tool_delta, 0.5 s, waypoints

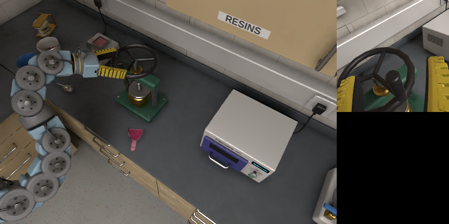R -165 573 554, 84 38 39, 42 0 -91, 84. Base. Camera 928, 0 85 52, 100 0 0

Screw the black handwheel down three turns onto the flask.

R516498444500500500506 B500500500
